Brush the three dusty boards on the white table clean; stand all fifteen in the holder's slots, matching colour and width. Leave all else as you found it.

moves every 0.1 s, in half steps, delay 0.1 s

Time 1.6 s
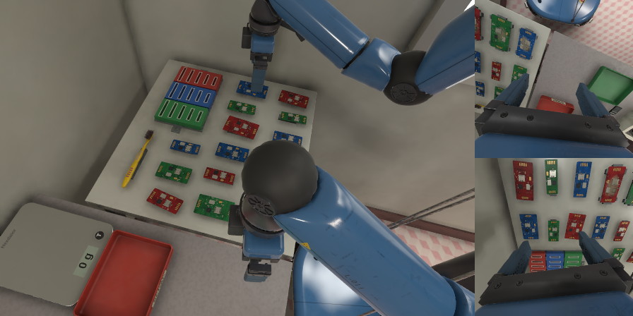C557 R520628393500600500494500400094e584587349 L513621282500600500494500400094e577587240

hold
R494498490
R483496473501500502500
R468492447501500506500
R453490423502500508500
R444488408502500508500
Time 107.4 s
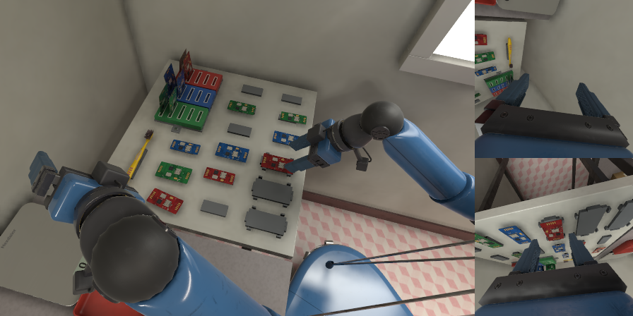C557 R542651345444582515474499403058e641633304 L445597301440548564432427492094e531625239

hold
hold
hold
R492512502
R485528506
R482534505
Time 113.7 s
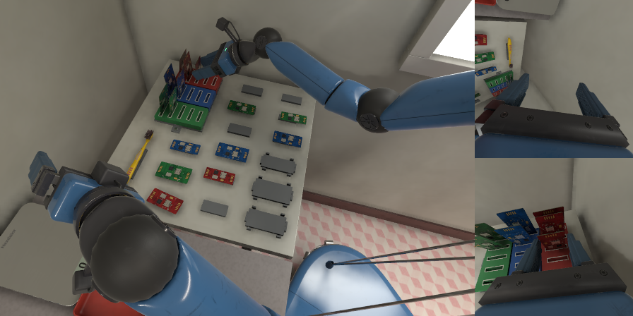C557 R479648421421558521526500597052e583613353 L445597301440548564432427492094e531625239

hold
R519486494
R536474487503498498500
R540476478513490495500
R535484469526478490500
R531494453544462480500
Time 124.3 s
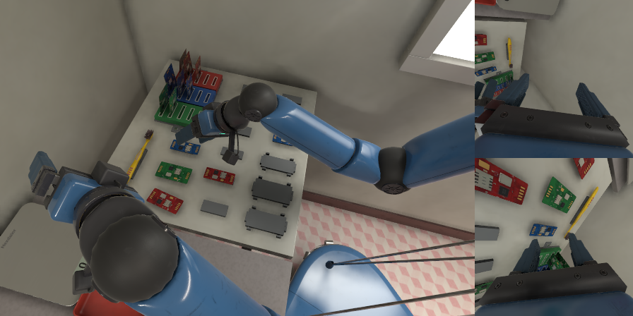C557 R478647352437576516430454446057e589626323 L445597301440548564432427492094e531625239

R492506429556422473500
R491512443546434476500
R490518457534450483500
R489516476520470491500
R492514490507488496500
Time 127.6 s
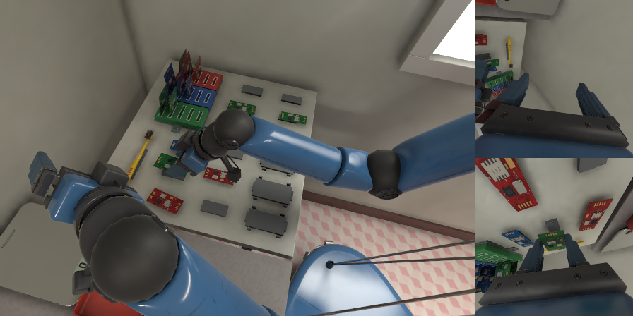C557 R471652339443581514463491407043e581623319 L445597301440548564432427492094e531625239

R500466550447574525500
R500468553442578528500
R500470553439578527500
R501472555438578528500
R499474556434578530500
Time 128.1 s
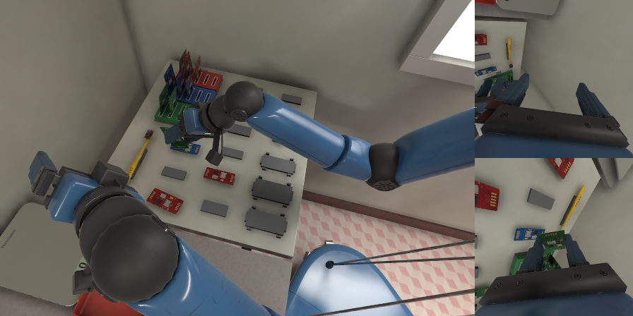C557 R471643353436575516425442469043e582623323 L445597301440548564432427492094e531625239

R499478556432576531500
R500480553432574531500
R500482553430572530500
R501484555428570531500
R500488553428568531500
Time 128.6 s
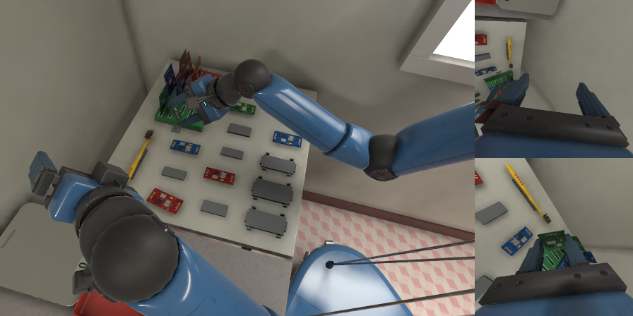C557 R470637369428567518455435561043e583622329 L445597301440548564432427492094e531625239

R500492553428566531500
R501496552426564532500
R501502547433554528500
R502510536448542522500
R501516522467528514500
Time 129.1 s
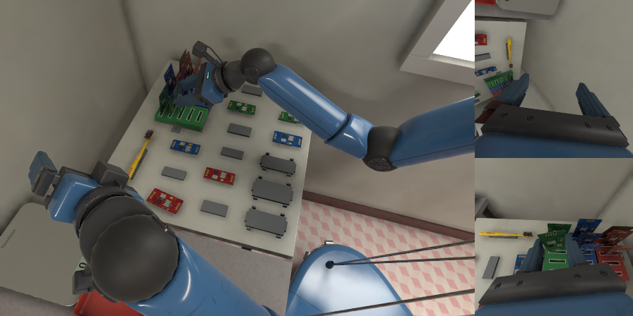C557 R470637383421559520515487598043e585622334 L445597301440548564432427492094e531625239

R501522511483514507500
R499516503
R500510500
R500504500500500500500
hold
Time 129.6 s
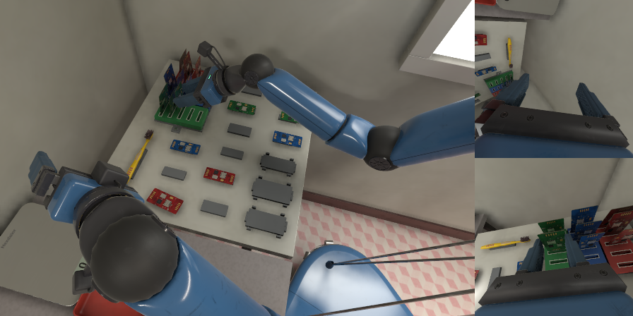C557 R470641385421557521525500597043e586622334 L445597301440548564432427492094e531625239

hold
hold
R502512499
R502524499
R500530500500498500500
R500526500
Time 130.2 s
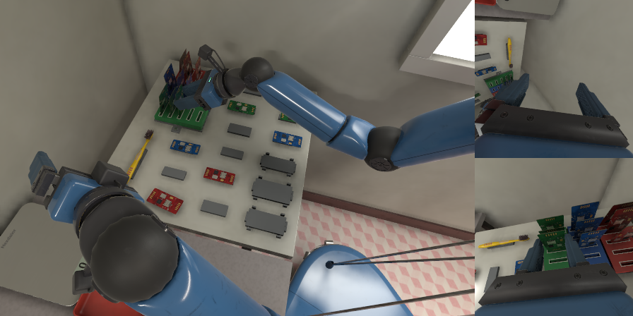C557 R471644385421557521525500597043e586622334 L445597301440548564432427492094e531625239

R500518500
R500508500500500500510
R502502499500500500509
hold
hold
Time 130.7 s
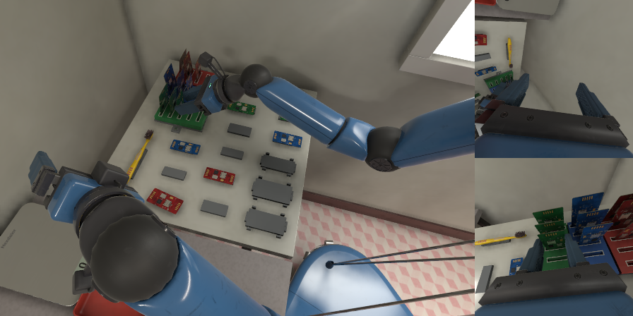C557 R470648385420557520524500597043e587623334 L445597301440548564432427492094e531625239

hold
hold
hold
hold
R518486495
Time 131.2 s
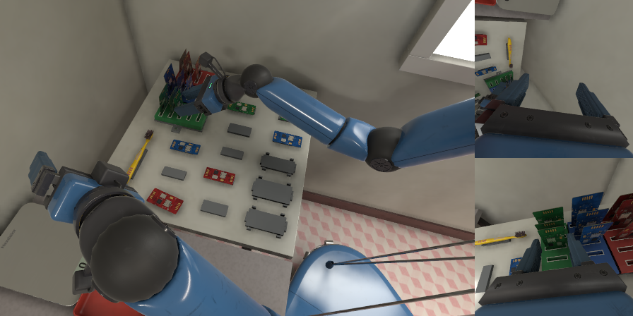C557 R471648385420557520524500597052e587623334 L445597301440548564432427492094e531625239

R533474489502498499500
R533476477513492495500
R524482466528482489500
R509494449547466481500
R498502435562452472500
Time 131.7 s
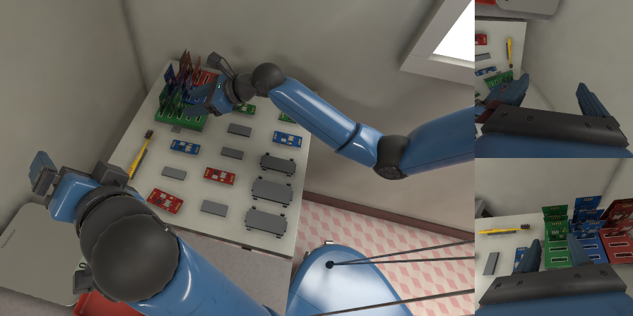C557 R477643380422558521517489598052e592626330 L445597301440548564432427492094e531625239

R492506424571442467500
R493506422575438465500
R495506421575436465500
R495506418572432465500
R494506419569430464500
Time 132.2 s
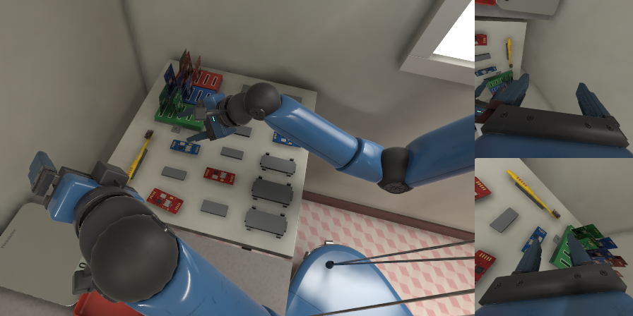C557 R476645360429567522458435563052e591627323 L445597301440548564432427492094e531625239

R494504419567430465500
R494506419566428463500
R495506421565426464500
R495504421562424463500
R495504421560424464500
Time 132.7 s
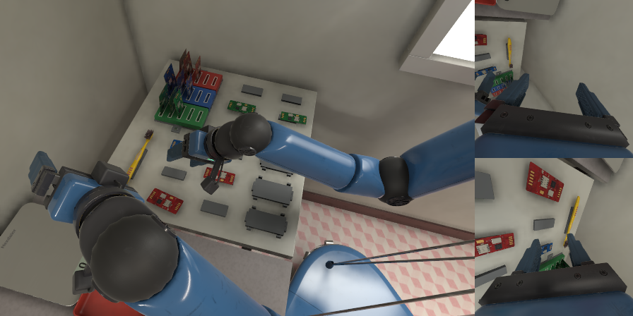C557 R474646337438575523422443475052e587626316 L445597301440548564432427492094e531625239

R493506422556424464500
R492508429550430467500
R491514448537446475500
R490520469524462482500
R492516486513480490500
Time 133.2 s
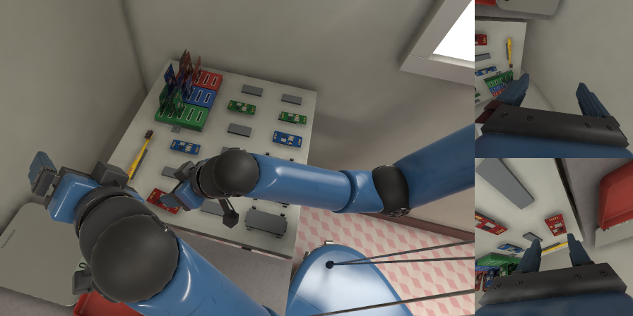C557 R473649318447581524451493413052e581623309 L445597301440548564432427492094e531625239

R495508496
hold
hold
R500500500
hold
R498502501
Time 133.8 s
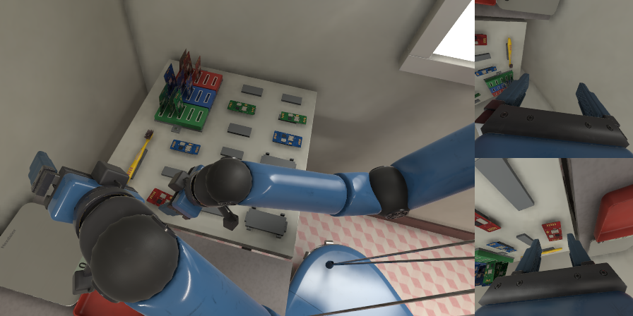C557 R471651316448582524459500409052e580622308 L445597301440548564432427492094e531625239

R493514504
R488526507
R486534508
R485534506
R490520506
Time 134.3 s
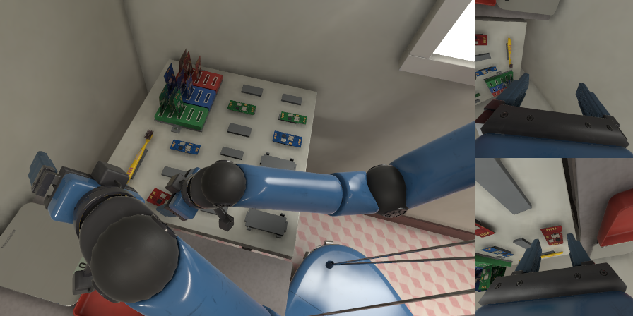C557 R469657317448582524459500409052e578621309 L445597301440548564432427492094e531625239

R495506503
hold
hold
R502500499500500500479
hold
hold
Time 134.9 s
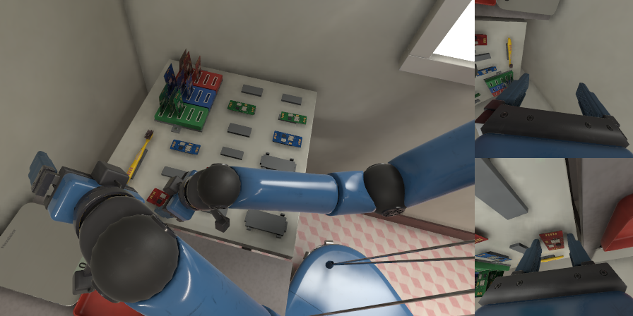C557 R467660318448582524458500409052e577620309 L445597301440548564432427492094e531625239

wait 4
R500498500500500500492
hold
hold
hold
R501482502
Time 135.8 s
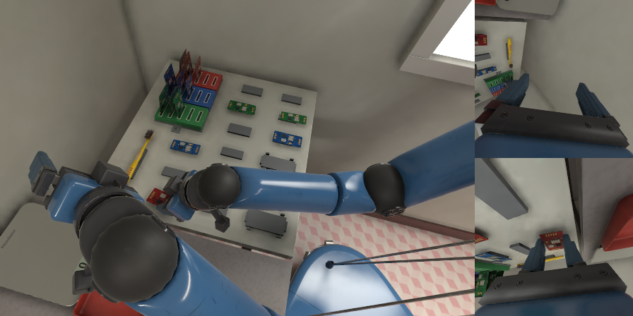C557 R467660318448582524458500409037e577620309 L445597301440548564432427492094e531625239

R503466505498502501500
R509460520490514508500
R520464539480530513500
R532466567466548521500
R540468592455564530500
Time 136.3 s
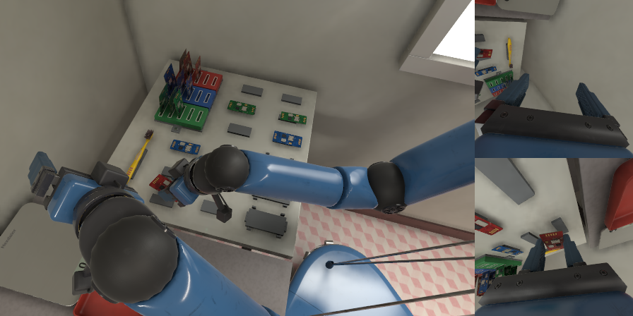C557 R470651324446581523445487418037e579622311 L445597301440548564432427492094e531625239

R540468606448572534500
R540470608445572533500
R536472610443572534500
R531474613440572536500
R526476613437570535500
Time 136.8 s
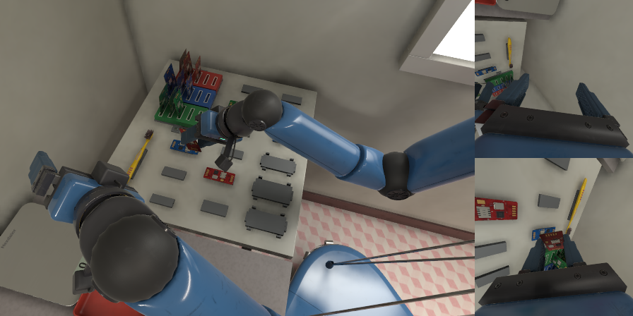C557 R481643354437574522423438487037e590627320 L445597301440548564432427492094e531625239

R525480614436568533500
R519484616434568534500
R515486618432566533500
R512488617432564533500
R508490617431562532500
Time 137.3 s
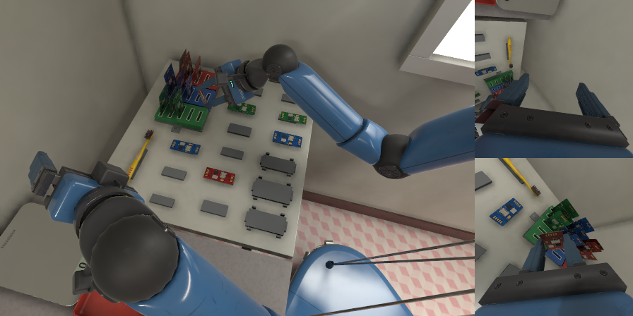C557 R486638386428566521464439570037e592626332 L445597301440548564432427492094e531625239

R503496617429560533500
R500498615431556532500
R498506595443546525500
R498512570457534517500
R498518538476518511500
